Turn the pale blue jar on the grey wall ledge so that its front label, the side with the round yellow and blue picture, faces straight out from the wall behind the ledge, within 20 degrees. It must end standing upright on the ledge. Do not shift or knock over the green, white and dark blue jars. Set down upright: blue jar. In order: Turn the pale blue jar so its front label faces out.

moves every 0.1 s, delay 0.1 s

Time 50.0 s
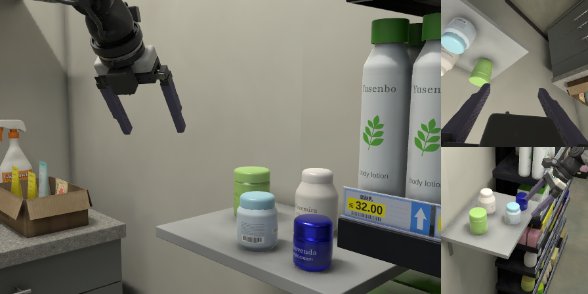C508 R476519441520577561403506524080e391469411

hold
R504501500497499498500
R509503500491497495500
R517507499483493492500
R527511498476490489500
R533512499472487488500
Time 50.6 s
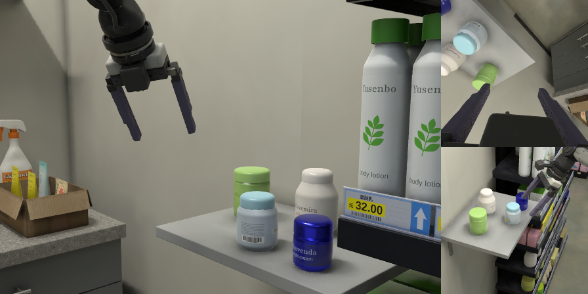C508 R482521440523585547403518514080e393469411

R534512499470485489500
R535512499469484491500
R535512499469483494500
R534514499470481498500
R533515499471479502500
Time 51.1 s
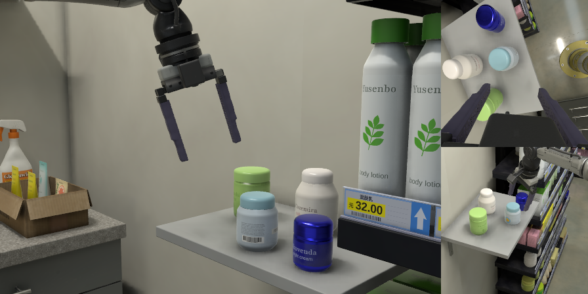C508 R501528440529596501409528469080e411470415

R529517498476477505500
R524519498482477507500
R516517498488480506500
R509513498494485504500
R504508498497491502500
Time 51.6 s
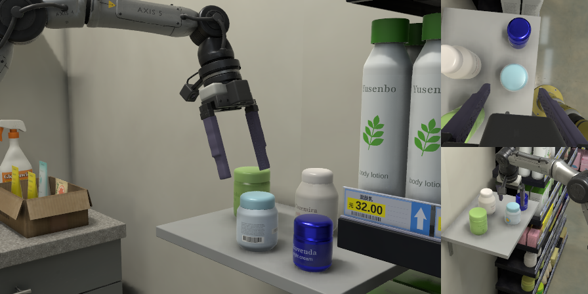C508 R513537439524594478429502430080e430476425

hold
hold
hold
R502508498
R505518496
R507527494501500501500
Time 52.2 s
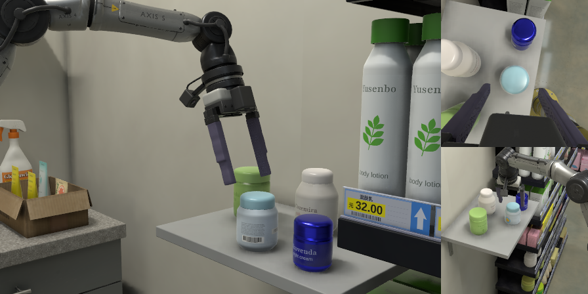C508 R514540438524594478432500426080e431477425

R508531493
R507530493
R506525494
R505519496
R503513497500500500494
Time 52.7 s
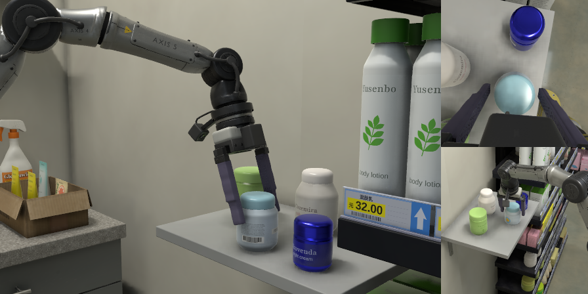C508 R518555434523595478432500426080e436480425

R502507498
R501504499
hold
hold
R500499500500500499485
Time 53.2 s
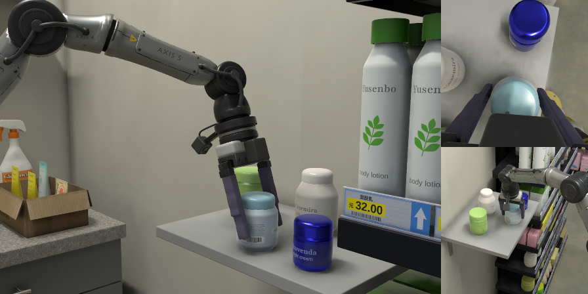C508 R519559433523595478432500426074e438481425

hold
hold
hold
R500499500500500500492
R500497500
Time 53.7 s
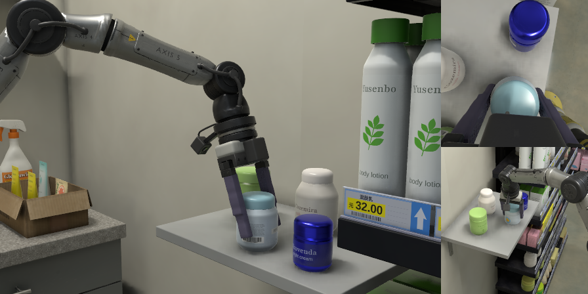C508 R519559433524595478432501426064e437481425

R500495500
R501492500
R501492500
R500494500
hold
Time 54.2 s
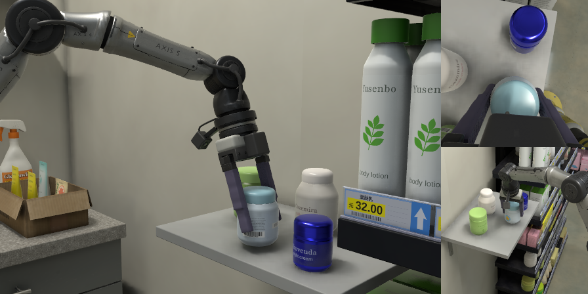C508 R519556433524595478432501426064e437480424

hold
hold
R500500501499494500500
R500500501499487500500
R501499501500480500500
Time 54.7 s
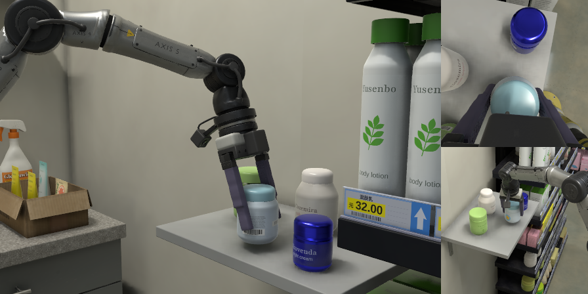C508 R519556434525594479435500424064e436480424

R501499502500474500500
R501499502500469500500
R501499502500467500500
R500499503500466500500
R500500503500466500500
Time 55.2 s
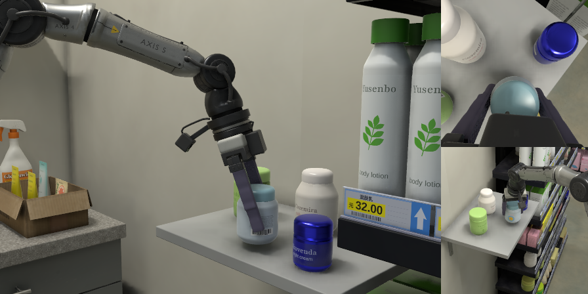C508 R520556435532594493480500402064e432478420

R500499503500466500500
R499499503499466500500
R499499502499466500500
R499500502500465500500
R499500502500465500500
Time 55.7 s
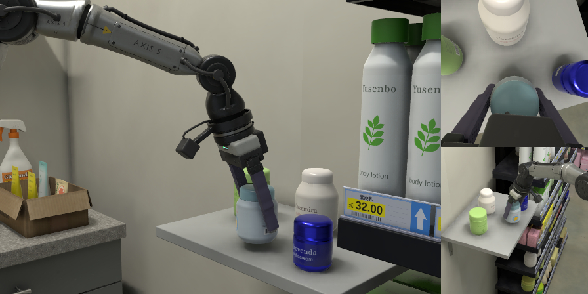C508 R519556436529595514542500409064e431477416

R498500502500466500500
R498501502500469500500
R498503501500473500500
R498505501500479500500
R499505501500486500500
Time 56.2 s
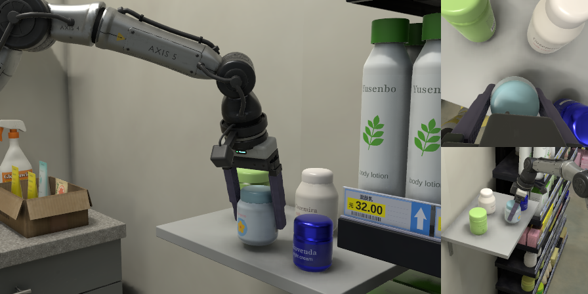C508 R518557437516595528586501449064e438480414

R500506500500493500500
R500505500
hold
hold
R499502500500500500516
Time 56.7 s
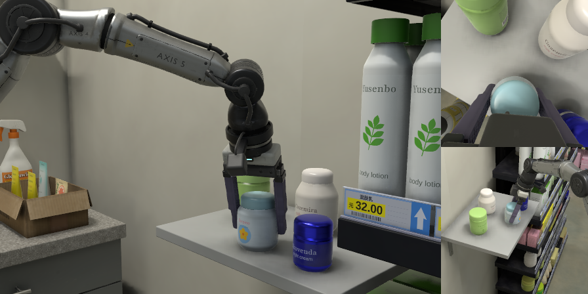C508 R518559437512595530592500461064e440481414

hold
hold
hold
R500496499
R499490497
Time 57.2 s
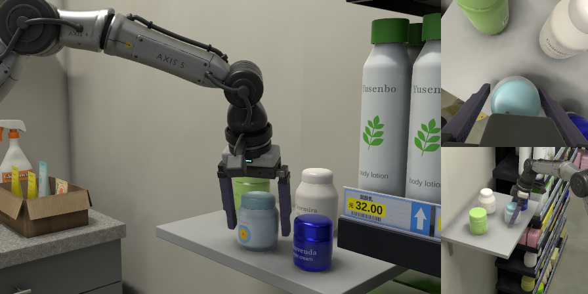C508 R518559437512595530592500461080e440481414

R497480493
R496470490499500499500
R495464487499501499500
R493463485500504500500
R492466486500509500500
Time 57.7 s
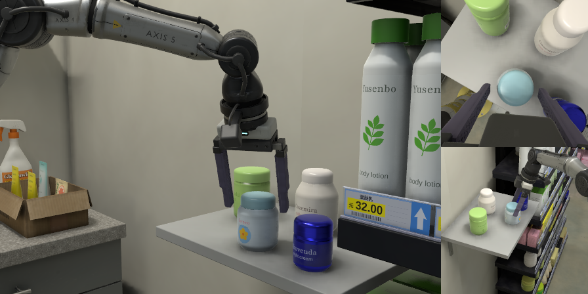C508 R516547433513595529592499461080e436478412

R493473487500513500500
R492480487500516501500
R491482487500517501500
R490484487500514500500
R490487487500509500500
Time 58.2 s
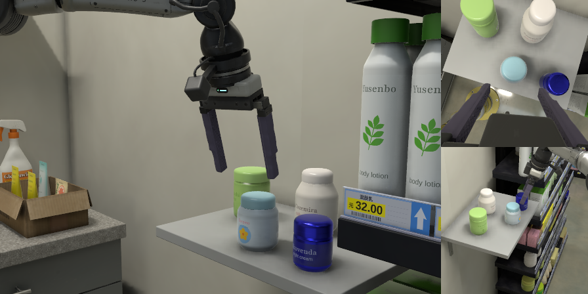C508 R512533426520595525579500439080e426474411

R492491490500505500500
R496496496
hold
hold
hold
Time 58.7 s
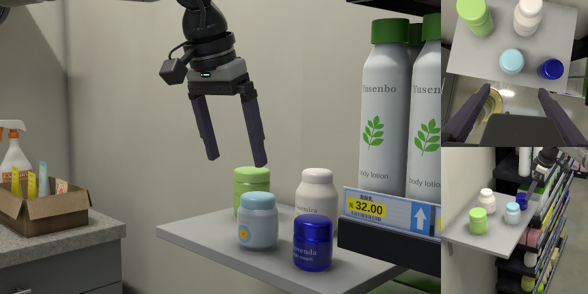C508 R508528422522595524573500432080e422472410

hold
hold
hold
hold
hold
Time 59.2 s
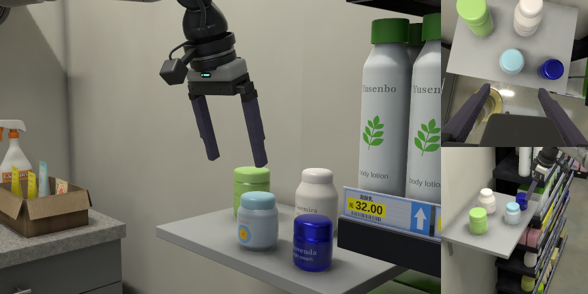C508 R508529422522595524573500432080e422472410

hold
hold
hold
hold
hold
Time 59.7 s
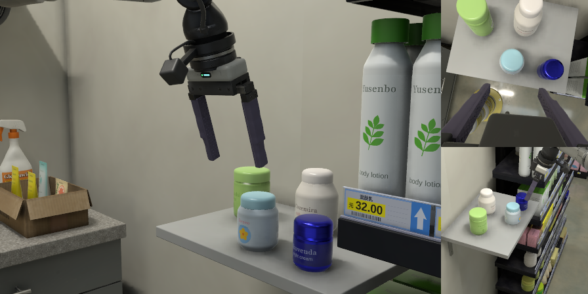C508 R508529422522595524574500432080e422472410

done
